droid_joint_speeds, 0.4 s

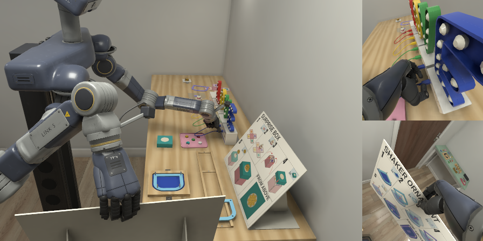R joints 107 83 -50 103 65 -110 42, 266 -568 1221, -5 9 -99, 46 -88 -11, 0, tips 18 46 123, 20 58 125, 5 53 124, -12 48 119, -28 54 110. L joints 20 46 -49 55 -8 -82 125, 654 298 906, 45 -2 -89, 6 -100 5, 8, tips 17 -31 107, 18 -64 108, 6 -43 73, -10 -41 64, -22 -40 58. Torso joints 674. Base. Camera 338 -1001 1667, 7 88 -47, 100 -6 4

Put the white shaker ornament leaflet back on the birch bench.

[-0.01, 0.00, 0.00, 0.00, 0.00, 0.00, 0.00, 1.00, 0.000, 0.000, 0.000, 0.000, 0.000, 0.000, 0.001, 0.005, 0.005, 0.000, 0.000, 0.000, 0.000, 0.000, 0.000, 0.25, -0.17, 0.00, 0.77, -0.08, -0.50, -0.24, 0.92, 0.000, 0.000, 0.000, 0.002, 0.004, -0.002, 0.000, 0.000, 0.000, 0.000, 0.002, 0.005, 0.002, 0.000, 0.003, 0.000, 0.000, 0.000, 0.000]
